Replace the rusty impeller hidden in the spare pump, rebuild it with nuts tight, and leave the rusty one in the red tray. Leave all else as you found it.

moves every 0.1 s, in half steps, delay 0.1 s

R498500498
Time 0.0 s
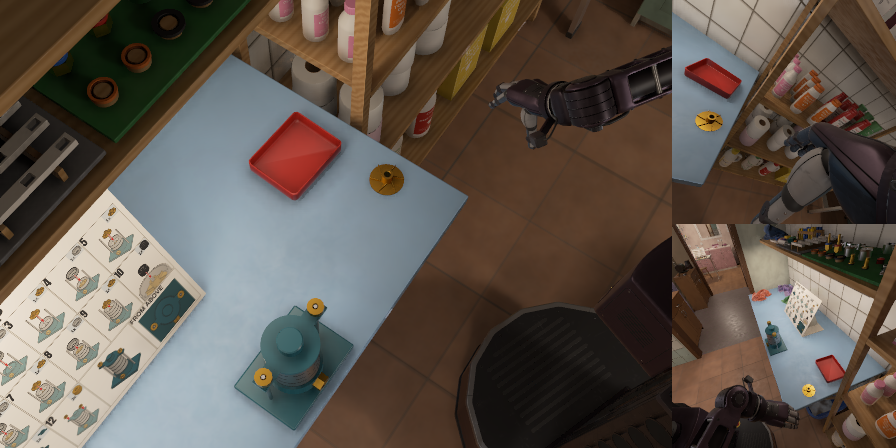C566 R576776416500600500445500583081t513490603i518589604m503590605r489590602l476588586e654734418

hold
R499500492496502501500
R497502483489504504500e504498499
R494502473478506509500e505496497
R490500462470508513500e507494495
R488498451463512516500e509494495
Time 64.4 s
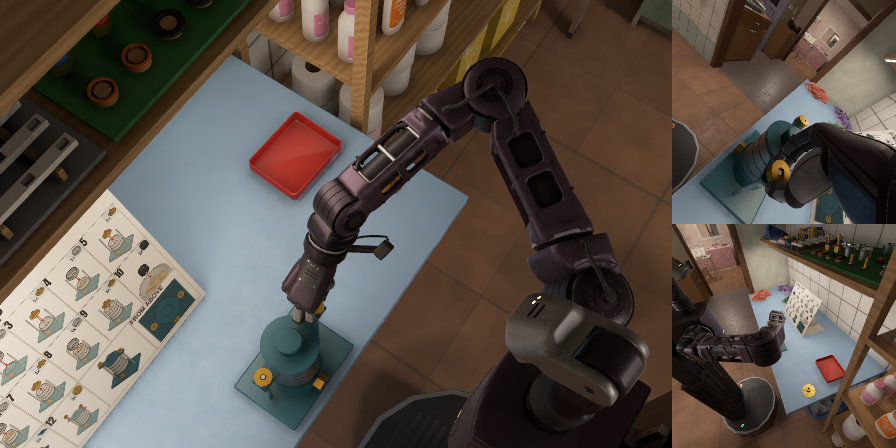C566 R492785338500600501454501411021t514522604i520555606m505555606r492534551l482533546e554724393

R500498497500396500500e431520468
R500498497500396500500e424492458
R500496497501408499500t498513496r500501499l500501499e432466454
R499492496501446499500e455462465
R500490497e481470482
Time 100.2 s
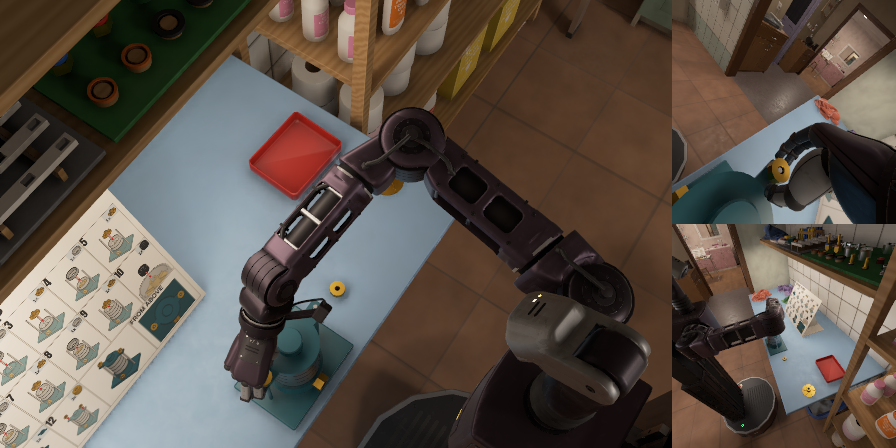C566 R472785310500600501457501410030t513518604i521560605m506561605r492535547l482534543e526724376

R503500497499564499500r500500503l500500502e503432476
R503500497499562499500t499499500r500500502l500500501e502482493
R503500497500564500500r500500502l500500501e499536514
R499498499501568501500
R497498500500584503500r500500502l500500501
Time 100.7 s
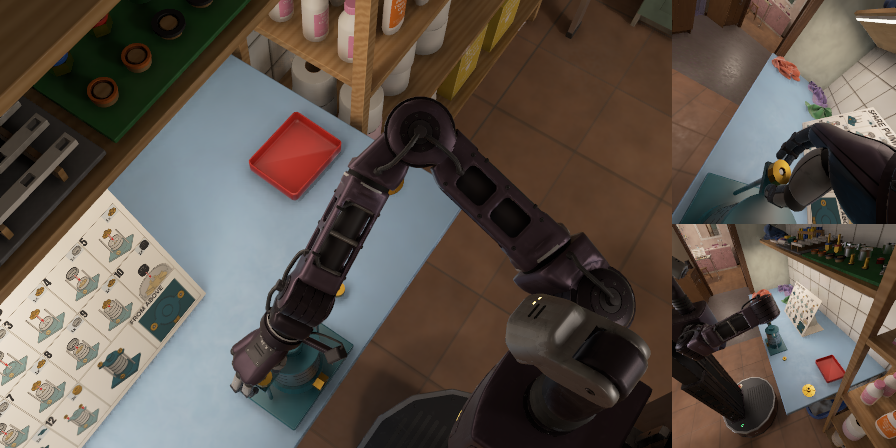C566 R473785310501600501416501446031t513518604i520562605m506561605r492534553l482533547e527713373

R497500497500602503500r500500502l500500501
R497498494500614500500l500500501e451494437
R499498496500618500500l501499502e445464406
R500500497503618500500e449446387
R500500497503616500500e459436370
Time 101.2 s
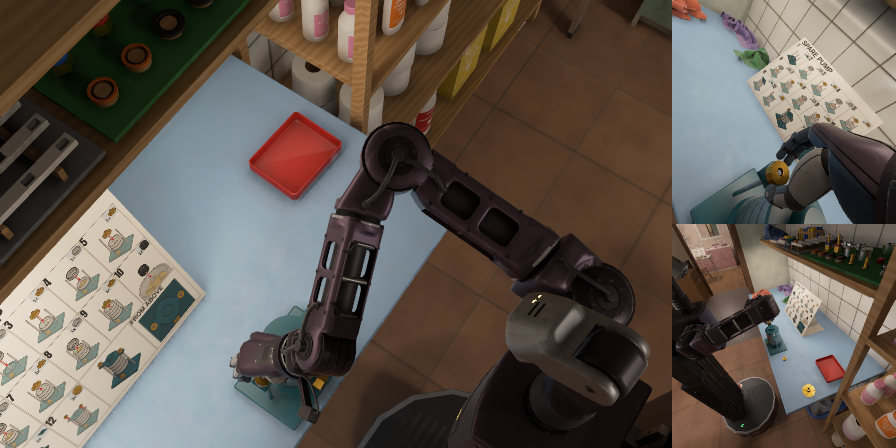C566 R472785310501600499405501530032t512517604i520562605m506561605r492534555l482533549e518715363

R500498497503582500500e477448402
R501498499503538500500
hold
hold
hold
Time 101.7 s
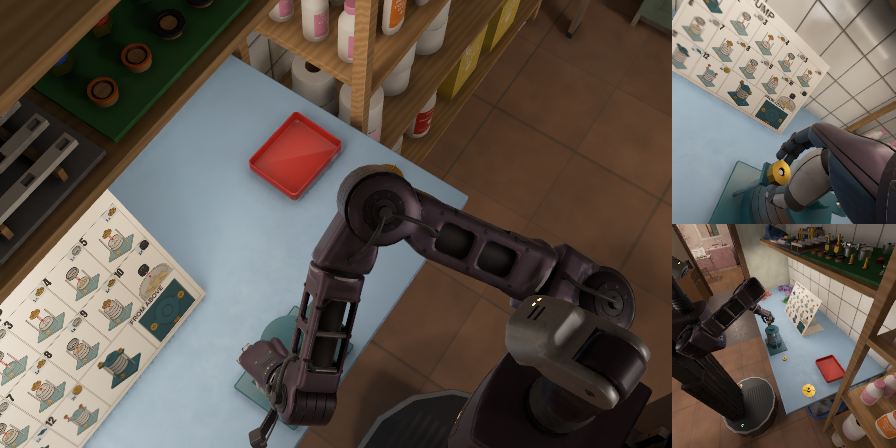C566 R472785310500600500437500577032t512517604i520562605m506561605r492534555l482532550e512706345

hold
Rt500503500i500497500m500496500
Rt500504500i500495500m500495500
R501500499500498500500t500504500m500495500
Rt500504500i500495500m500495500
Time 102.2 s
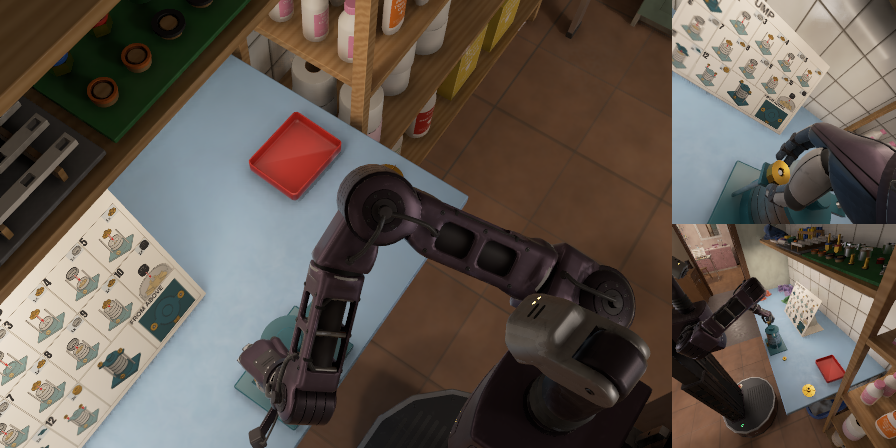C566 R472785310500600500437500577027t512519604i520559605m506558605r492534555l482532550e512706344

R501500499500496500500t500499500i500495500m500499500
R501500499500488500500i500497500
R501500499500452500500t500505499i500499499m500497498e511524554
R500500497500412500500t501510498i499496499m499494498r500500498l500501498e525538591
R501500499499390499500t501511498l501500498
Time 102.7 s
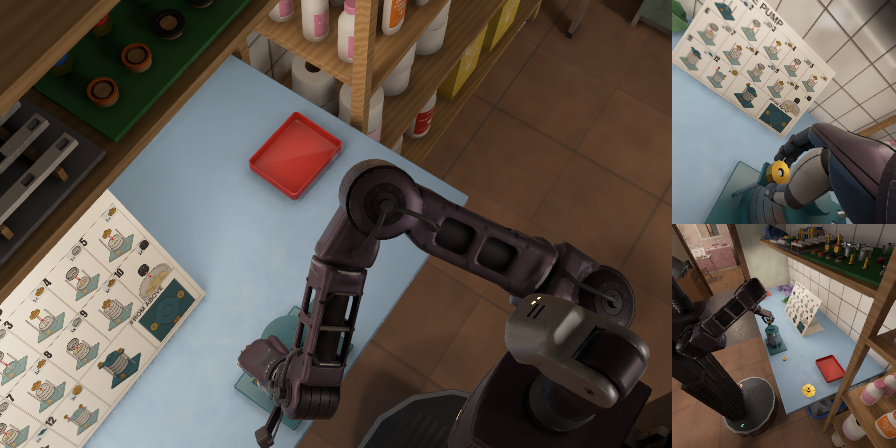C566 R472785310500600500426500567024t513520604i520556606m506557606r492534555l482532550e513708349

R503500500500384500500i499495498m500494498r500500497l501500498
R501500499500382500500t499512497i499494498m500494498l500500498
R501500499500388500500r500500498l500500498
R501500499499408499500t498512497r500500498l500500498e530480527
R500500500497432500500r500500498l500500498
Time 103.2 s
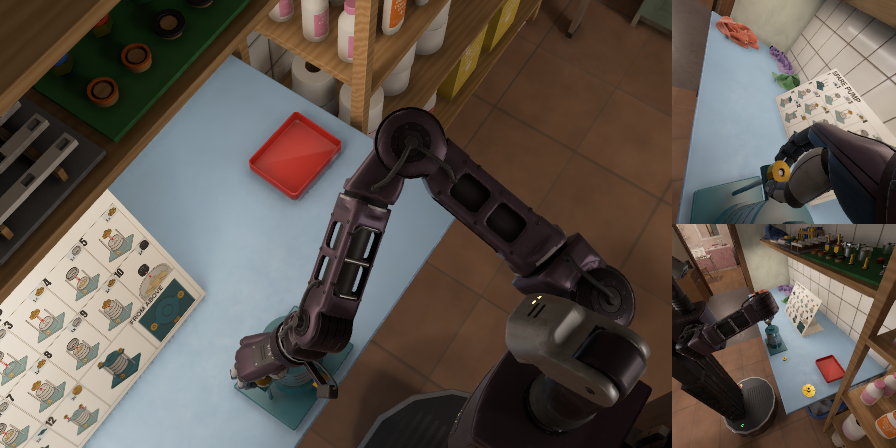C566 R472785310501600501404501473021t514522604i519556605m505556605r492534552l482533546e524711369

R500500500499444499500r500500498
R500498500500448500500
R497498500500446500500m500493498r500500498l500501499e503530519
R497500500499442501500
R499500501497438500500t498511497i500495499m500495498r500501498l500501499
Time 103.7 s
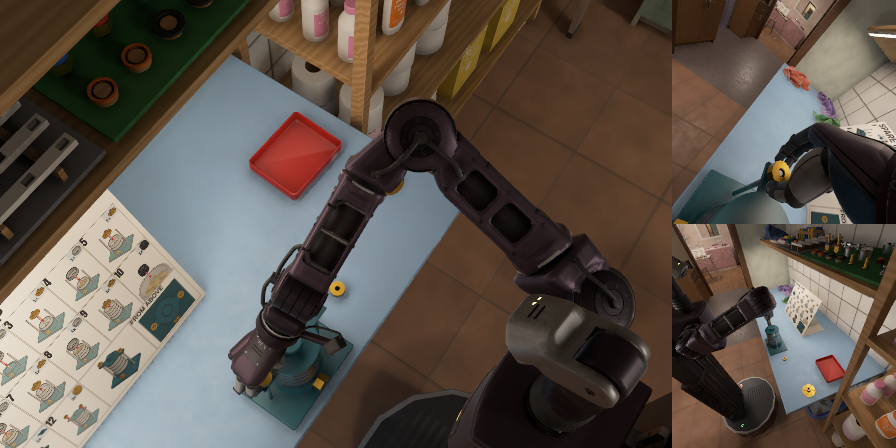C566 R472785310500600501431501427021t514521604i519555605m505556605r492534550l482533544e526708370

R497500500499432499500t498512497m500494498l500501499
R499500499501414499500
R499500499501394499500t497512497r499501499
R499500499499386499500t497511497i499494498
R497500497497390497500
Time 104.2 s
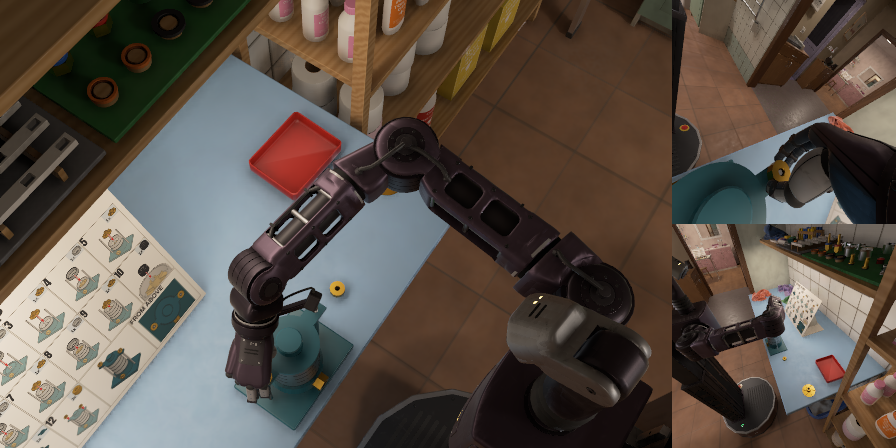C566 R472785310500600501495501400021t513522604i520556605m505556605r492535548l482535543e523731373

R499498496499428499500
R499498496
R500498497501494499500
hold
hold
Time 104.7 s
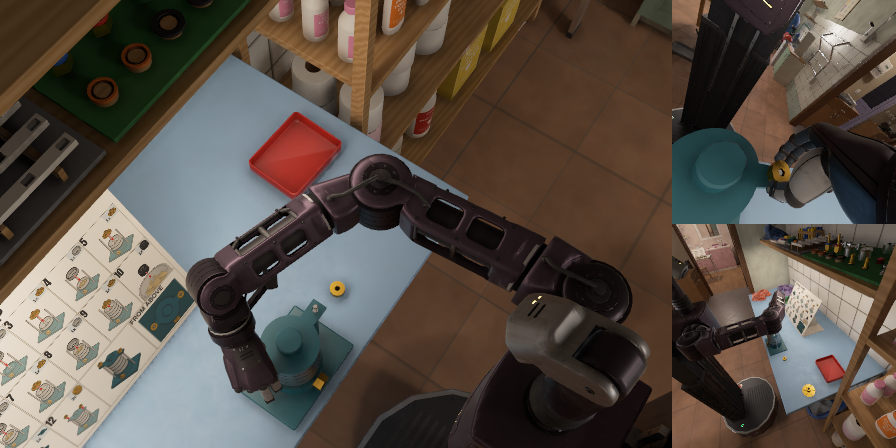C566 R472785310500600500545500411021t513522604i520556605m505556606r491535547l482535543e515737363

hold
Re497476497
Rr500501500e496484498
R499498496501502501500t499505499i499497500m500497499
R499498496500504500500t500499500i500501500m500501500r500499500
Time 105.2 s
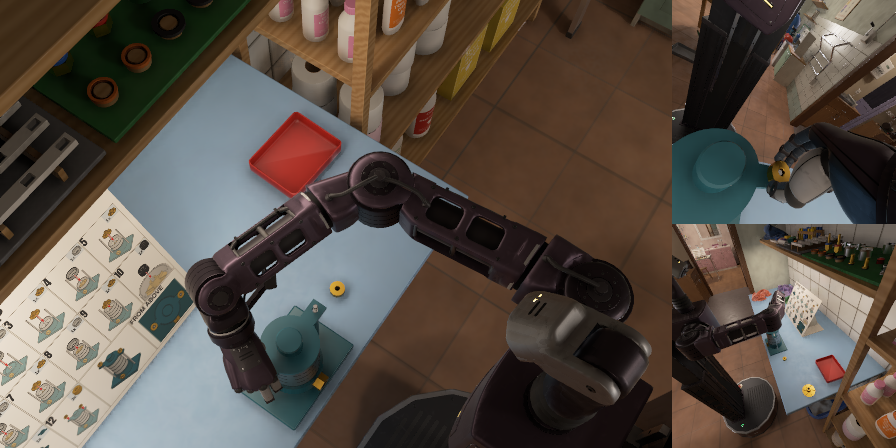C566 R472785310500600500545500411021t513522604i520556605m505556606r491535547l482535543e515734363

R497500494500532500500t500498500i500503500m500503500r500499500
R497500494501576499500t500496500i500504500m500504500
R501500499503608500500
R503498500501616501500i500502500e554442559
R503498497499604501500m500502500r500500502l500500502
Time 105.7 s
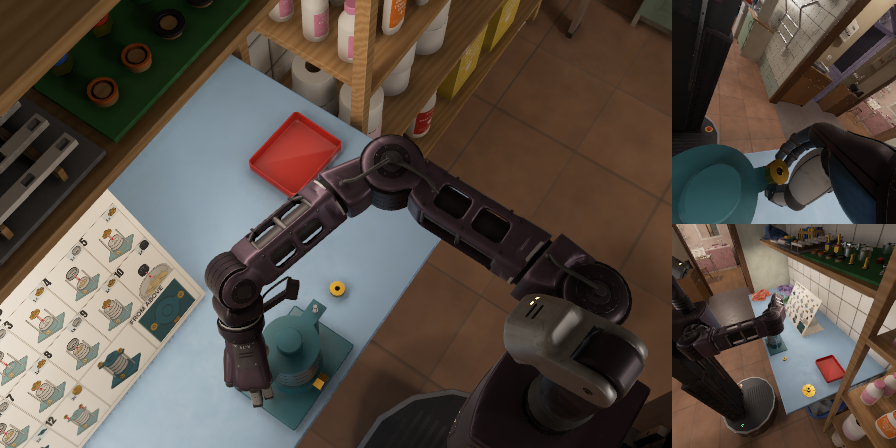C566 R472785310500600502502502400029t513518604i520559605m505560606r491535547l482535543e521733371

R502498496499582501500i500501500m500501500r500499503l500499503
R500498494499568501500l501498503
R502498496499562501500i500501500r500499505l501499504
R503500497499562499500l500500503e501448480
R503500497499564499500l500500503e500500500
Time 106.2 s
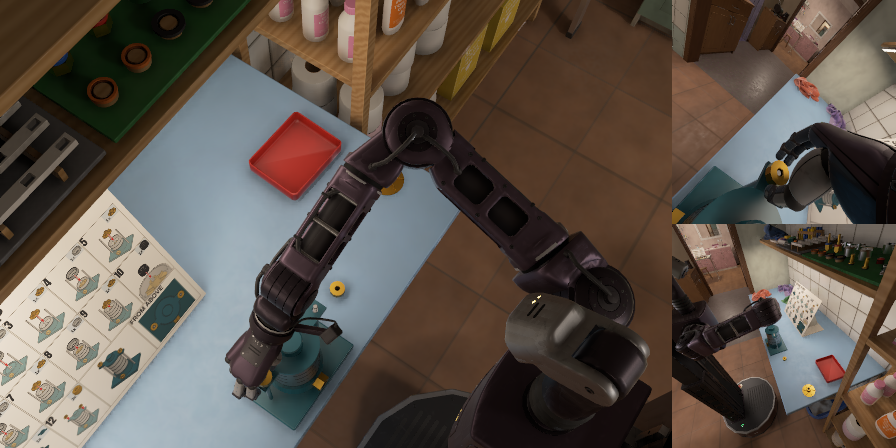C566 R472785310500600501435501424031t513517604i520561605m505562606r491534551l482533547e526712372

R500498497500564500500r500500502e496544514
R497498500501572501500
R497498500501592501500
R499498496500608503500l500500501e457512452
R500500494500614503500e449476422
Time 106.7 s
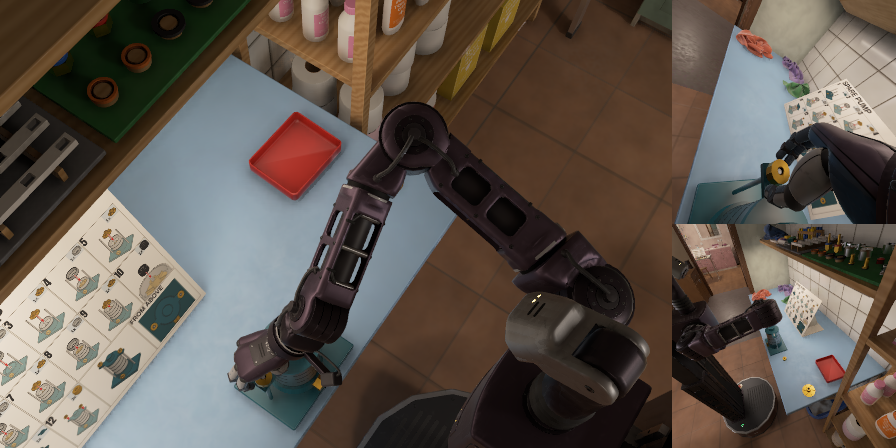C566 R472785310501600500402501479032t513517604i520561605m505562606r491533555l482533549e524717372

R499500496501618501500e446464401
R500500497503618500500e452448381
R501500499501606499500e467442382
R501498499503562500500
R501498499503524500500
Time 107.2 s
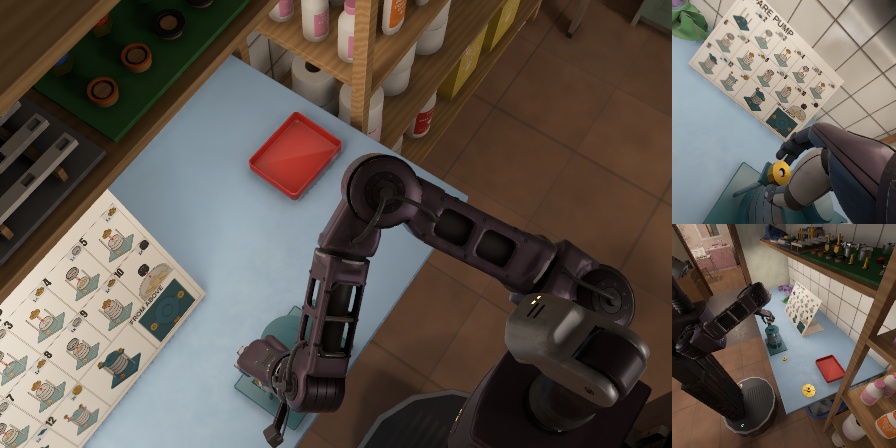C566 R472785310500600499429500570032t513517604i520561605m505562606r491533555l482533550e513708348

hold
hold
hold
hold
R501500499t500505500i500495500m500494499
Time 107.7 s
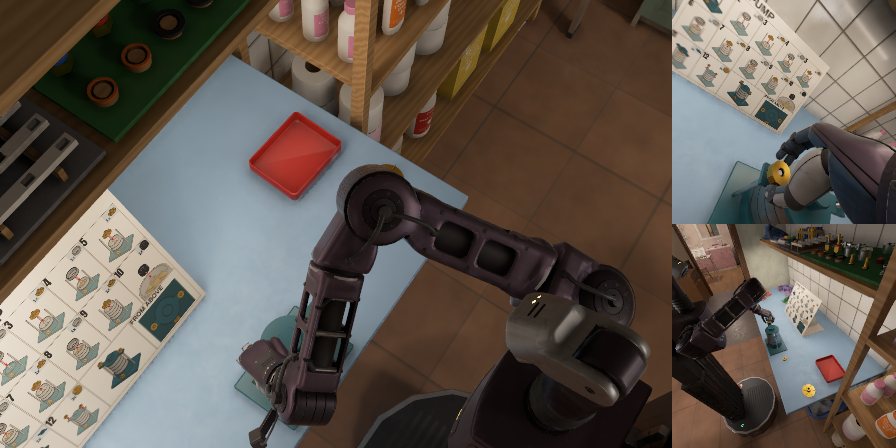C566 R472784310500600500436500577032t513517604i520561605m505562606r491533555l482533550e512707344

hold
Ri500495500m500494500
R501500499499498499500t500504500i500495500m500501500
R501500499499496499500t500499500i500495500m500501500
R501500499500488500500t500503499i499499499m500497499
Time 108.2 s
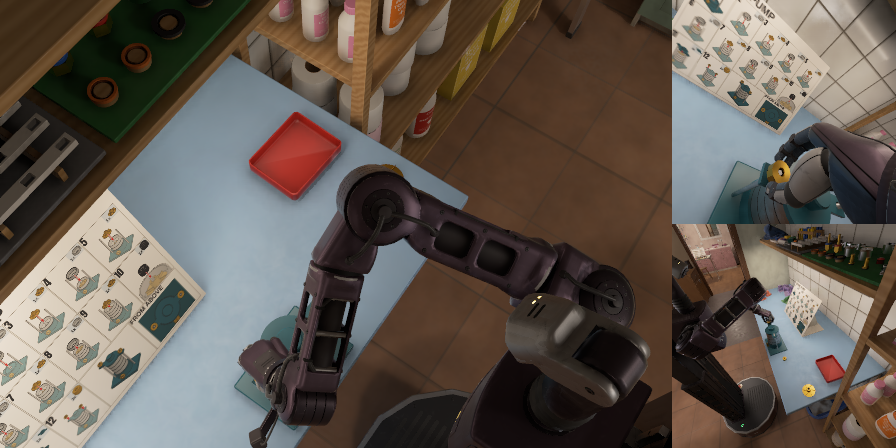C566 R472784310500600500436500577023t513521605i520556605m505557606r491533555l482533550e512707345

R501500499500452500500t500508498i499497499m500494499r500501498l501500498e511524552
R501500499500412500500m500495499r500500497e525556599
R501500499497388500500t500508498i499496499e542556618
R500500500499384501500t500509498i499495499m500495498r500500498l501500498
R501500499500382500500t500510498m500495498r500500498
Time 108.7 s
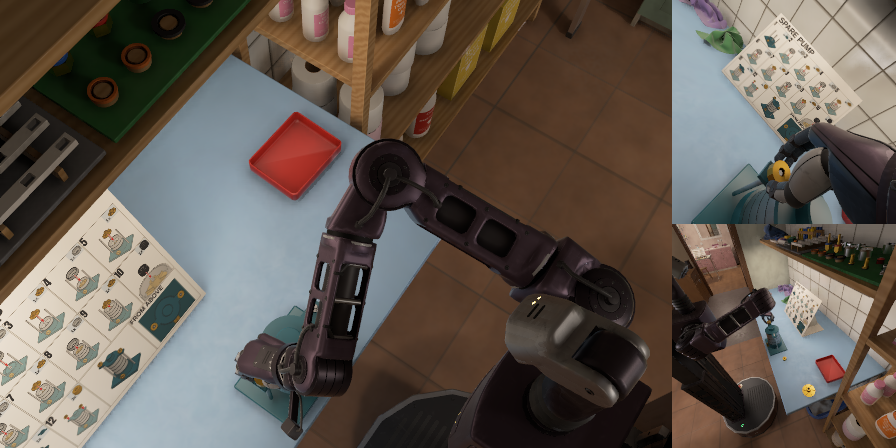C566 R472785310501600500406501534022t513522604i520556605m505557605r492534553l482533548e517714360

R501500499500386500500t500512497i499495498m500494498r500500498l500500498e547492555
R501500499499402499500t499512497i499494498r500500498l500500498
R501500499497424500500r500500498
R500500497497436500500r500500498l500500498e507474496
R499498499500438500500r500501498
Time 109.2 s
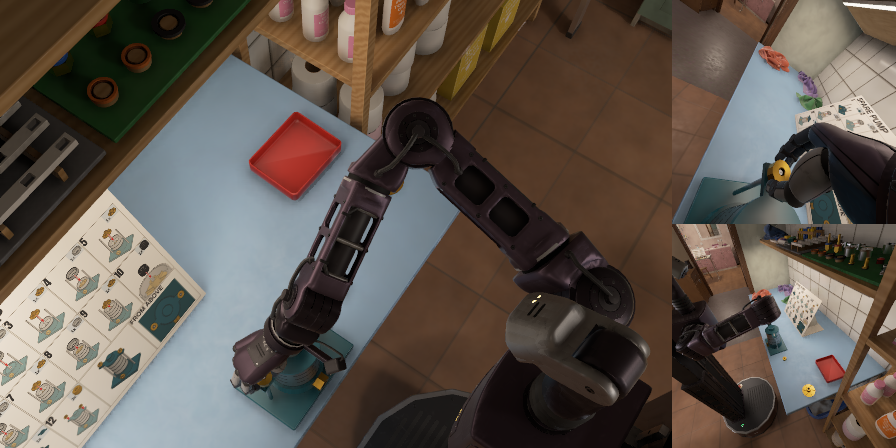C566 R473785310501600501415501447021t513523604i520556605m505557605r492533550l482533546e526712372

R496498498501438501500
R497500497499436501500
R499500499499436501500i500495499r500501499l500501499e496576520
R499500499500422500500
R499500499501402499500
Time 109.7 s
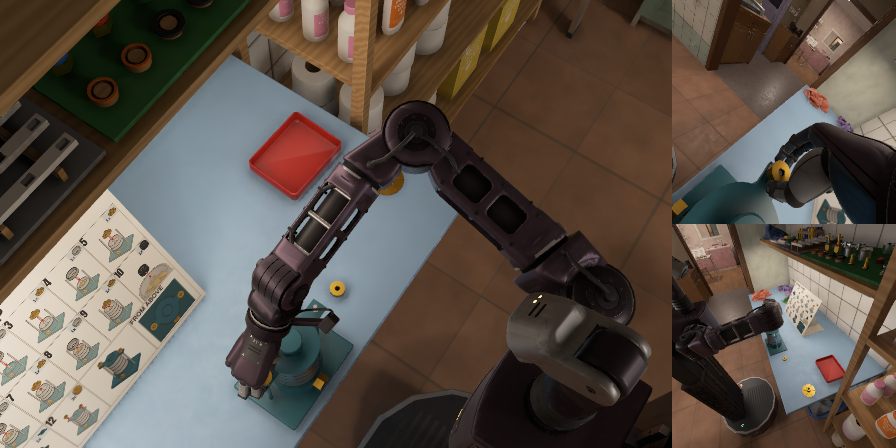C566 R472785310500600500455500411021t514522604i520555605m505556605r492534548l482533544e526722375

R499500499500388500500e454562452
R500500497500384500500
R499498496500410500500t498512497r500501499l500501499
R499498496501454499500
R500498497501488499500
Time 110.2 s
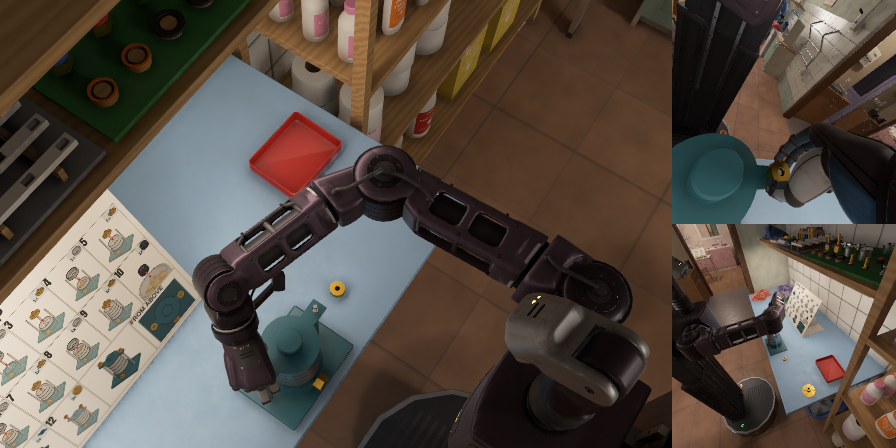C566 R472784310500600499540500408021t514522604i520555605m505556605r492535547l482534543e516735364

hold
hold
hold
hold
R499500496e499490499
Rt498508498i499496499m500496499e499496499
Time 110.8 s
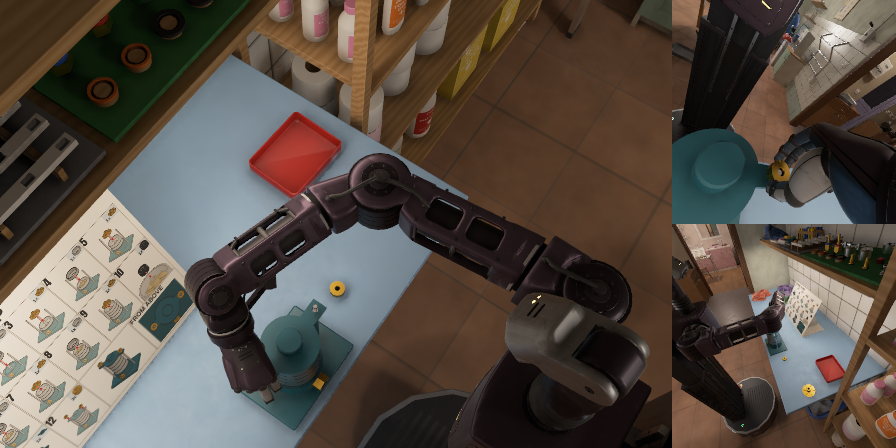C566 R472784310501600500545499411021t514522604i520555605m505556605r492536547l481535542e515736363

R499500496501502501500t499502500i500499500m500499500
R499500496501518501500t500499500i500502500m500502500
R499500496503558500500t500497500i500504500m500504500
R500500497501596499500t500496500i500504500m500505500
R503498500500612500500i500503500e552458564
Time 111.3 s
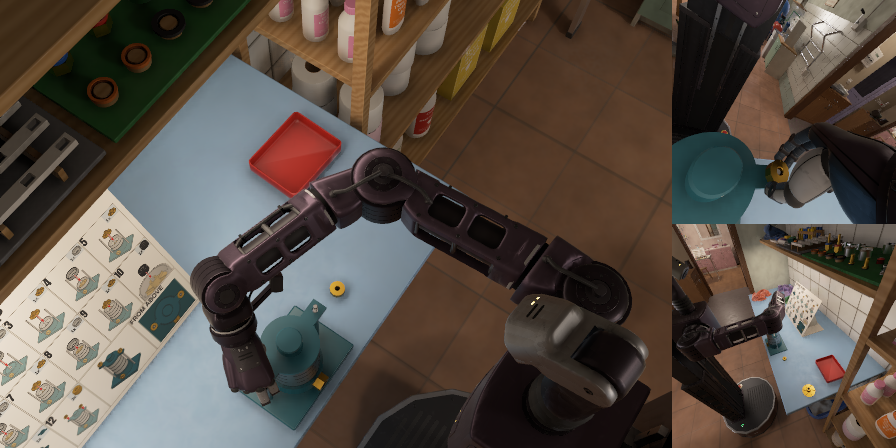C566 R472785310500600501528501404026t514520605i521558605m505558605r492536547l482535542e517735366

R503498500500612503500
R503498497500594503500i500501500r500500502l500499503e530416519
R502500496499574501500t499500500r500499503
R500498497499564501500r500498506l501498505
R501498499500562500500i499501500r500499503l501499503e500430473
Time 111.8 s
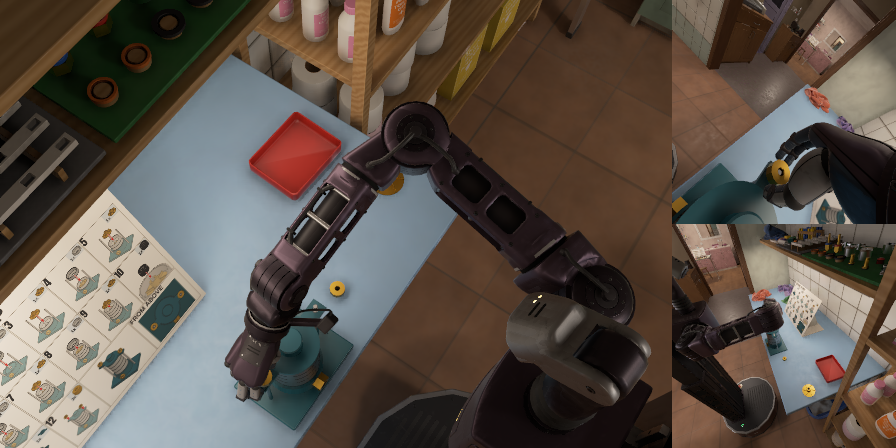C566 R472785310500600501446501416032t514517605i521561605m505562605r492536548l481534545e526719375

R503500497499562499500e499482493
R502500496499566499500r500500502l500500501e497534511
R499500499500570500500l500500501e492550512
R497498500501586501500l500500501
R497498497501604501500r500500502l500500501e462516461
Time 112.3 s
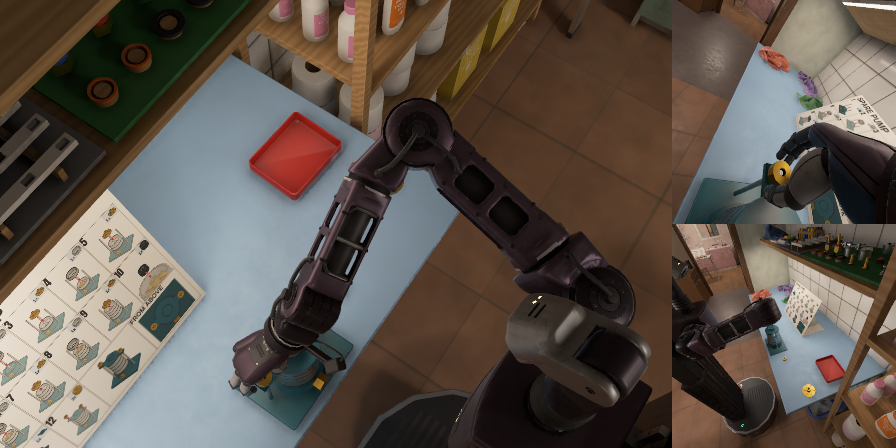C566 R472785310501600500409501458032t513517605i520562605m505562605r492534553l482533548e526716373

R500498494501614501500l500500501e450484429
R499500496501618501500l500500501e447464408
R500500497501618501500l500500501e451450388
R500500497503612500500e463438375
R501498499503576500500e481450410
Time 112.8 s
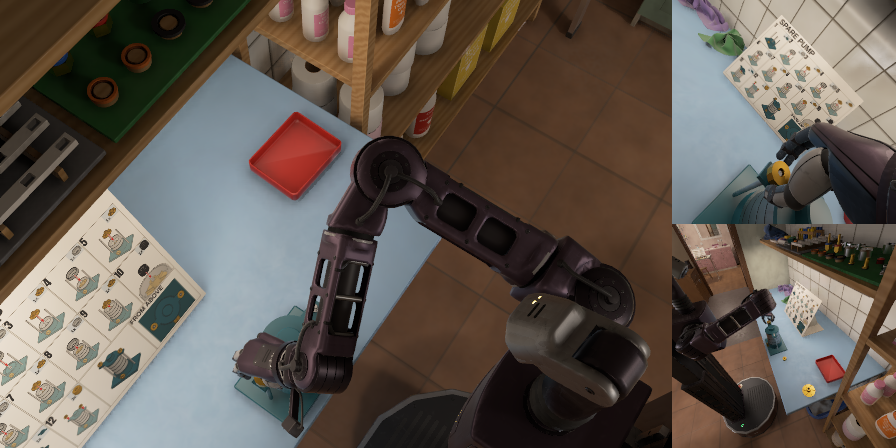C566 R472784310500600499414501552032t513517605i520562605m505562605r492534555l482533549e515712356

R501498499503534500500
hold
hold
hold
hold
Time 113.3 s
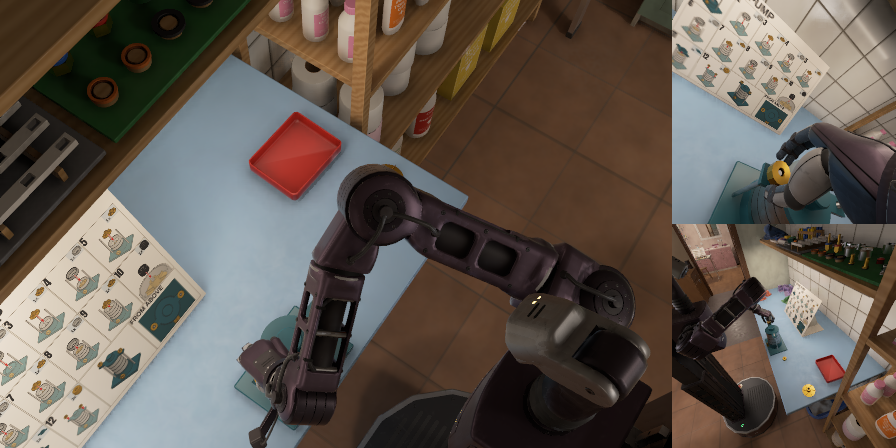C566 R472784310500600500437500577032t513517605i520562605m505562605r492534555l482533550e512706344

Rt500506500i500495500m500495500
hold
Rt500506500i500495500m500495500
R501500499500498500500t500501500i500495500m500494500
R501500499500496500500i500499500m500499500
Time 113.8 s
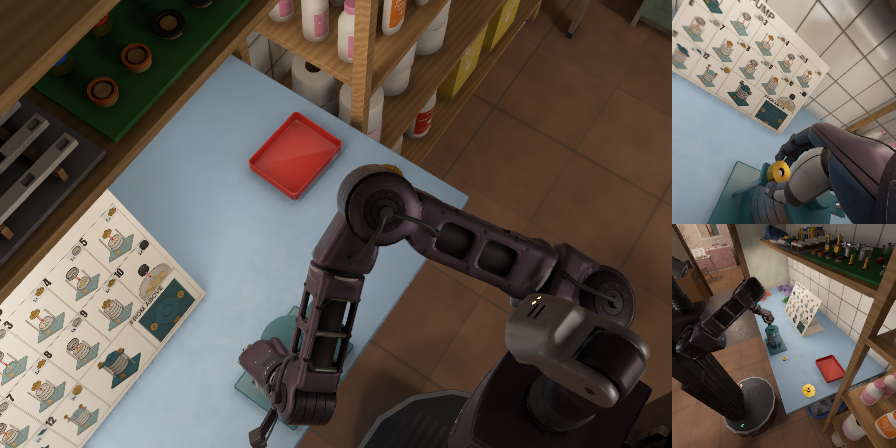C566 R472784310500600500436500577024t513521605i520557605m505558606r492534555l482533550e512706344

R501500499500488500500t500507498i500497499m500497498
R501502499499454499500t501513496i499496498m500495497r500500498l501500498e510524550
R501500499499418499500t501515496i499494498m500493497e522558599
R500500500500398500500r500500498e534560609
R501500501500392500500t500513497r500500498l501500498
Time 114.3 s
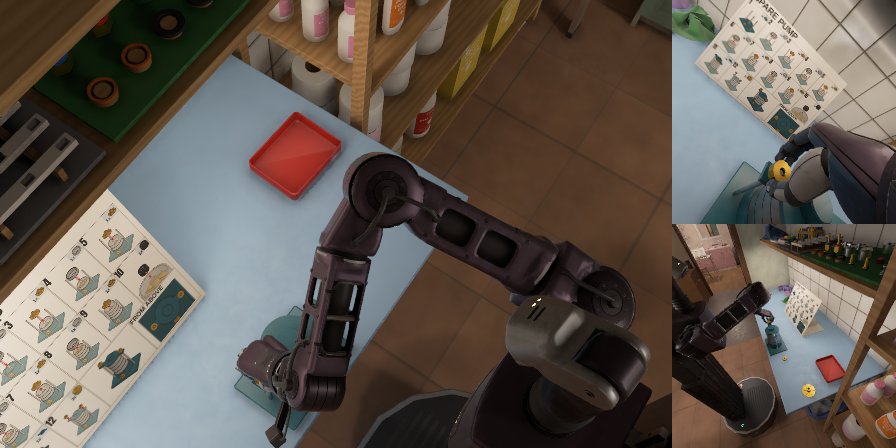C566 R472784309501600500416501554021t514523604i520556605m505557605r492534554l482533548e514711354

R500500500500390500500r500500498
R500500500499394501500t498513496r500500498l500500498e548494559
R500500500499404501500
R500500500499414499500r499500498l500500498
R499500499499422499500
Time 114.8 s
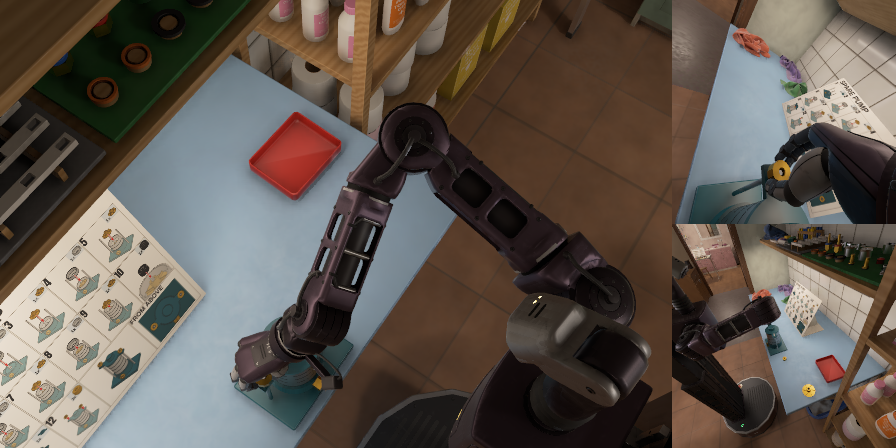C566 R472784310500600501406500465021t515523604i520556605m505556605r492534551l483533546e525714372

R496498498500430500500e505506509
R496498498499436501500t498513497r500501498l500501499e503556524
R497500500499434499500
R497500500499422499500
R497500497499408499500
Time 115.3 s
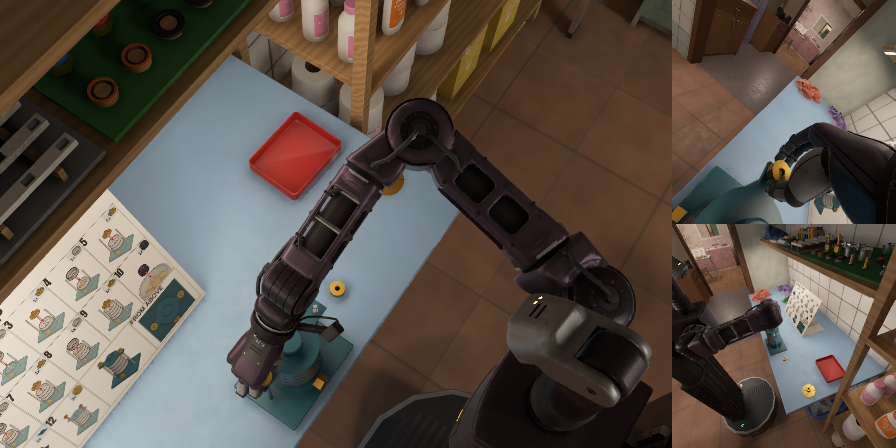C566 R472784310500600501445501416021t514522604i520556605m505556605r492535548l482534544e527720375

R497500497499398499500
R499500496499394499500t497513496i499493498r500501499l500501499e450544445
R499496496499422499500e459508451
R497492494500462497500
R499490496
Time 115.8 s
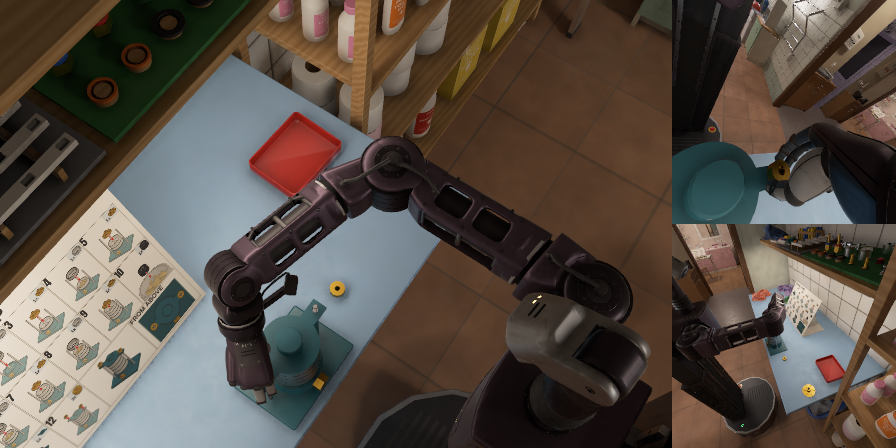C566 R472784310499600500523500403021t513523605i520556605m505557605r492535547l482535543e519734368

Re499488496
hold
hold
R500498494500500500500
hold
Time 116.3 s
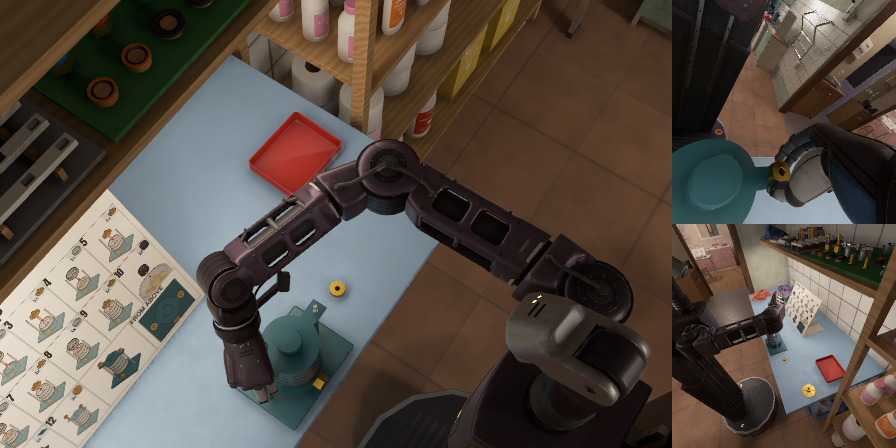C566 R472783310500600500527500404021t512523604i520556605m505557605r492536547l482535543e518733367

hold
R499486496
R499476496500502500500
R500466506500508500500
R502464517500516500500t501513496i499495499
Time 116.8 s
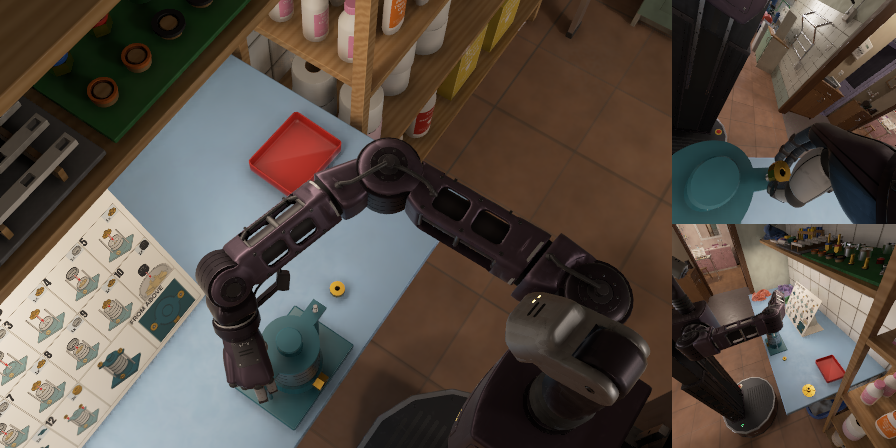C566 R472781310500600500527500404021t512522604i520555605m505557605r492536547l482535543e518732367

R503470533500526500500
R505482544499536499500e539480543
R504490553499540499500
R503494554500540500500
R503496554500540500500
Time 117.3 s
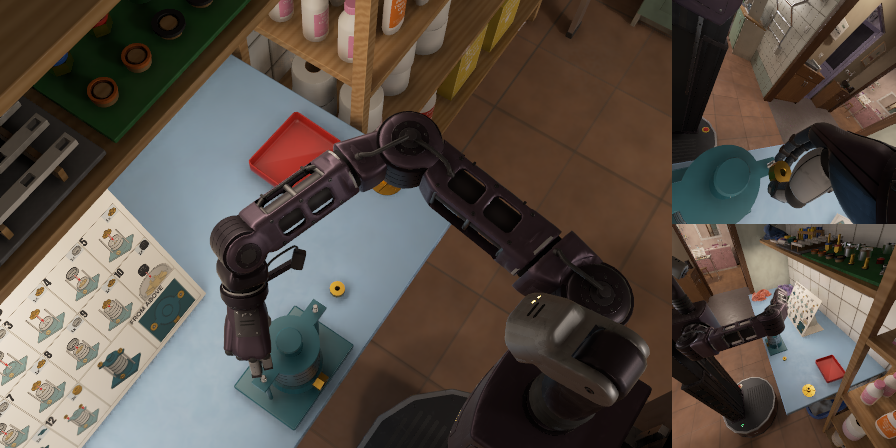C566 R473775319500600500503500400021t511523604i520555605m505557605r492536547l482535543e526727376

R503500554501540499500t503513497
R504504553501540499500
R503506548501540501500e542484529
R503510543501540501500
R502514541500540500500
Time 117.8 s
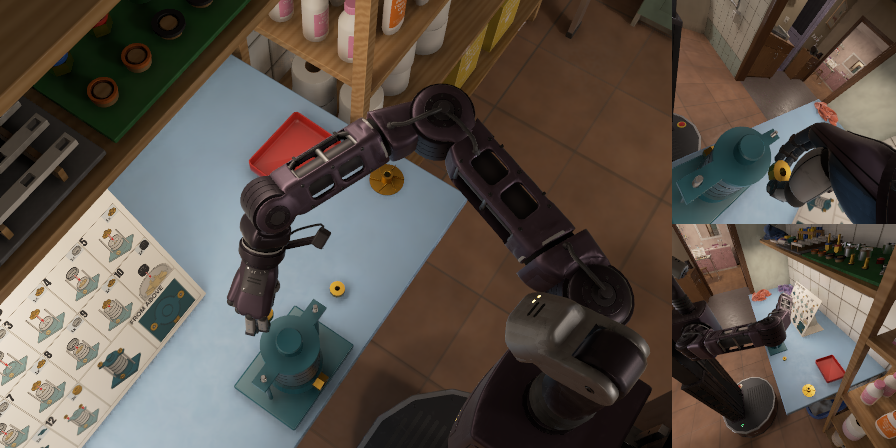C566 R473776334500600500468500405021t513523604i520556605m505557605r492536547l482535543e537725385

R504518540500540500500
R502522541500540500500
R502526547500538500500
R503532551500538500500e528492513
R503538554501540501500e528496513
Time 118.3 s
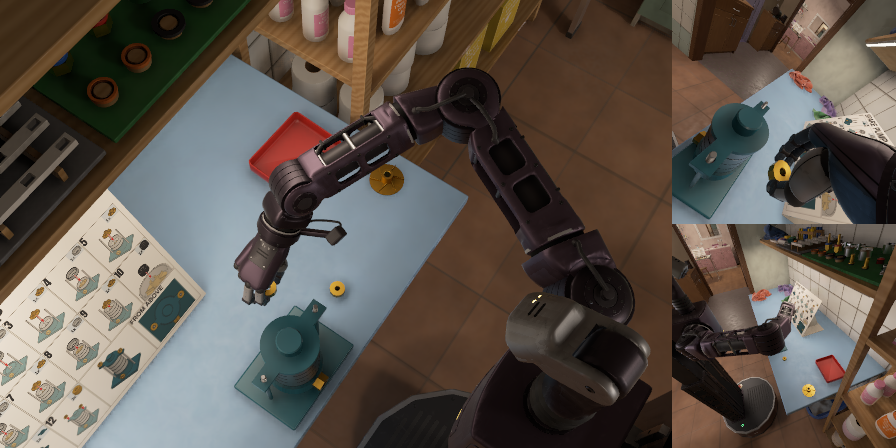C566 R474781345500600500437500423021t513523604i520556605m505557605r492536547l482535543e546723390

R503540554503540500500e526496511
R504540553501540499500e522500510
R503536551500540500500e515492505
R502536550501540501500e511492503
R502536550501540501500e508500503
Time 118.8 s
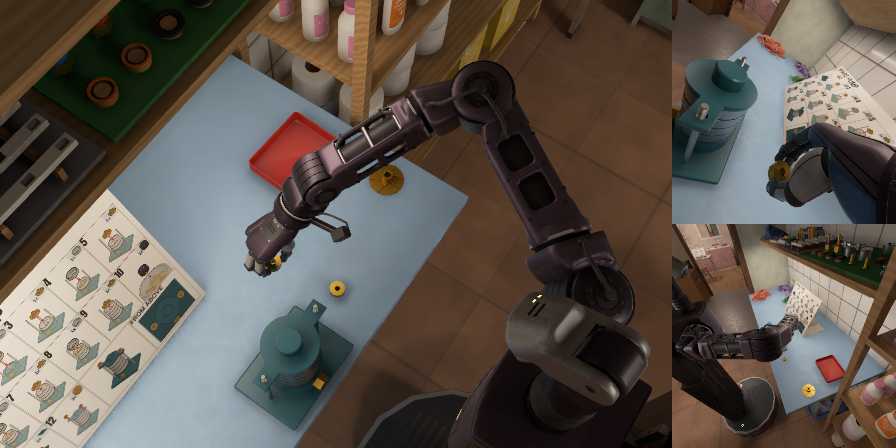C566 R475792360501600500413500450021t513523604i520556605m505557605r492536547l482535543e552723392

R503536548500540500500e512518508
R504536550500540500500e519536512
R503536551503540500500e518536511
R503538551503540500500
R502536550501540501500
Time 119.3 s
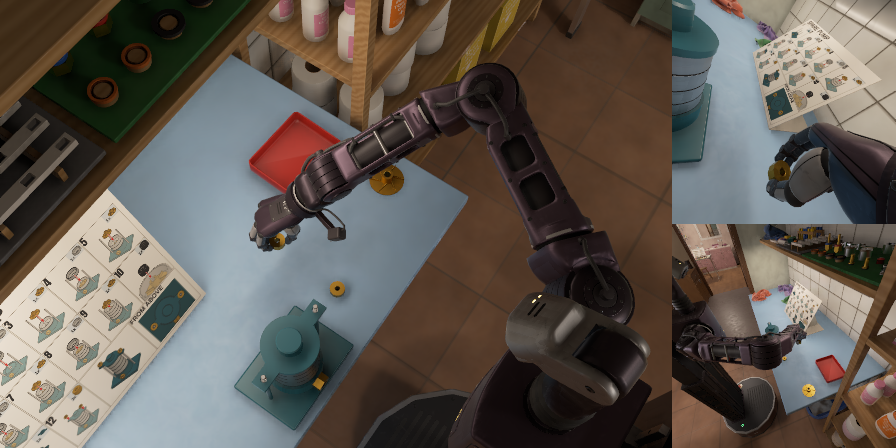C566 R476801373500600500401500483021t513523604i520556605m505557605r492536547l482535543e555728394

R502536550500540500500
R503536551500540500500
R504538550500540500500
R503540551501540501500
R503542548503538500500
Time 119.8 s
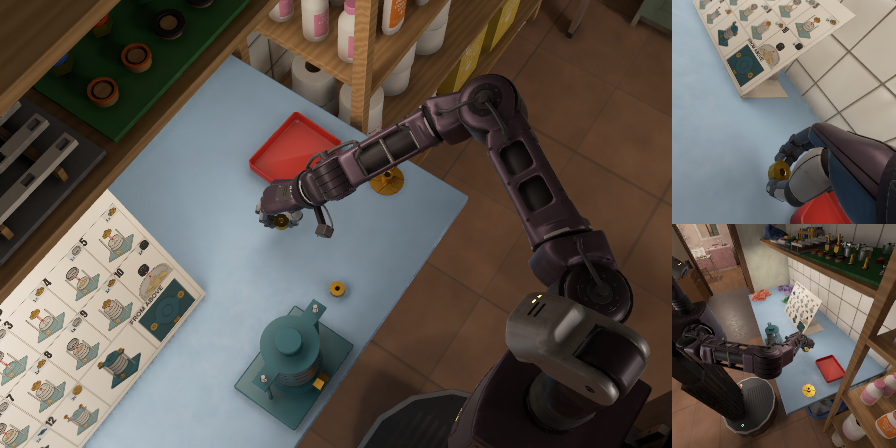C566 R476811387500600499402500519021t513523604i520556605m505557605r492536547l482535543e558737395

R501542534503528500500
R502540517500518500500
R501534504500508500500
R501526499
R500512497
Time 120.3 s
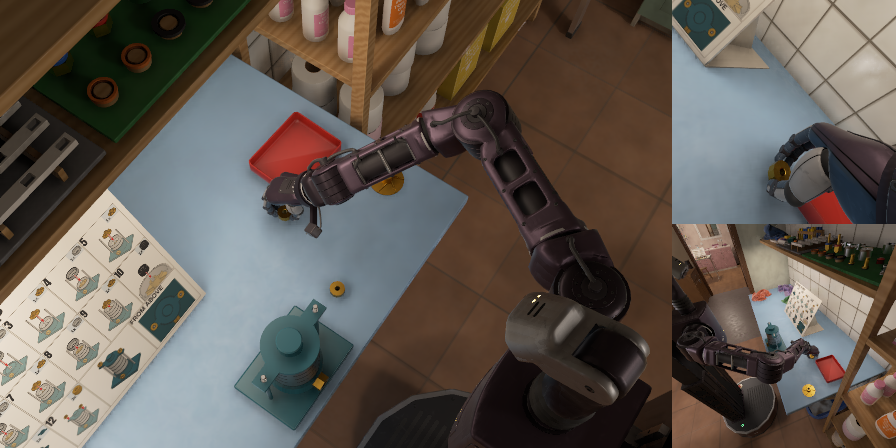C566 R477822395501600500408501540021t513523604i520556605m505557605r492536547l482535543e557745394

hold
hold
hold
hold
hold
hold
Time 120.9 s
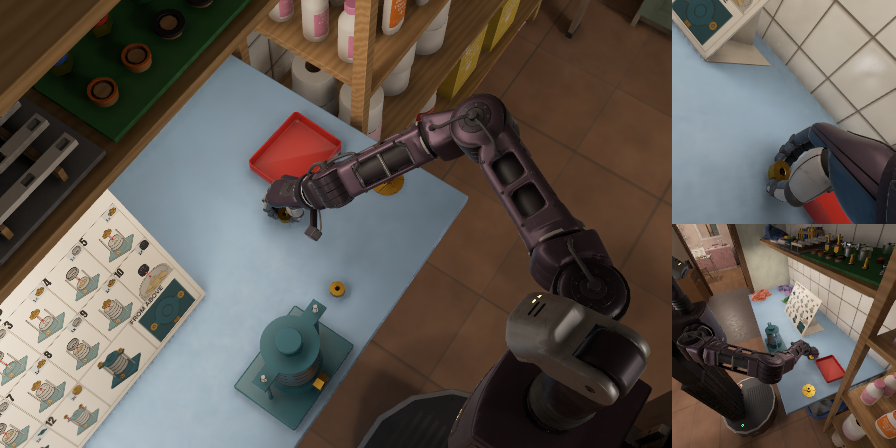C566 R477824395500600500408500539021t513523604i520556605m505557605r492536547l482535543e556747394

Rt500506499i500497500m500496499
Rt500501500i500499500m500499500
R500496497t500498500i500502500m500502500
R500492497t500496500i500504500m500504500
R500474494t500490500i500511500m500511500r500500501l500500501e500480503
R501452489t500486500i500514500m500513500r500499504l501498502e505466506
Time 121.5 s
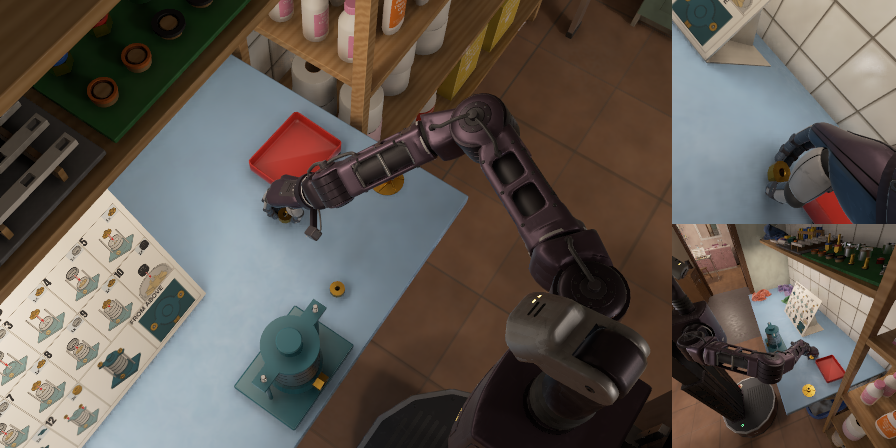C566 R477823395500600500408500539026t513520605i520558605m505559605r492536547l482535543e556746394

R503434468t500490500i500510500m500509500r500499503l500498504e510460508
R506424444500502500500r500499505l500499503e508460506
R507420424r500499504l500500502
R507422413r500499504l500500501
R506426408r500500502l500500501
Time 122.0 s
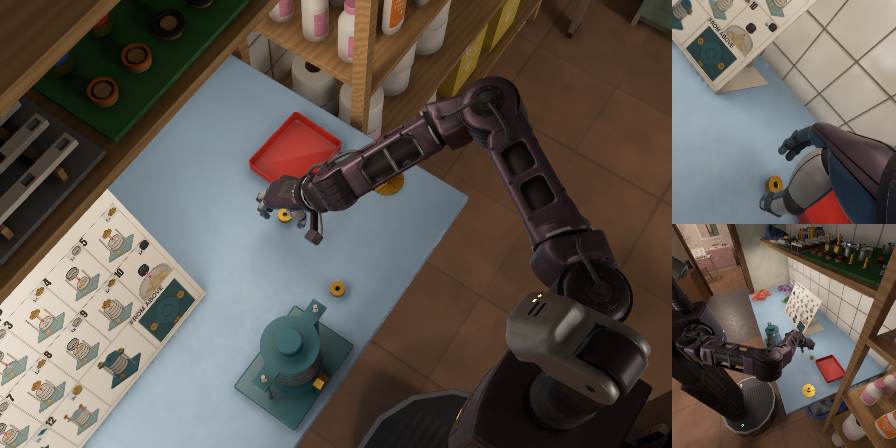C566 R477807385500600500408500540050t513508605i520570605m505571606r492534553l482533547e558737396

R506428408l500500501
R506428408r500500501l500500501
R508426407l500500501e467454484
R508428404l500500501e456448475
R508434401l501500502e449426465
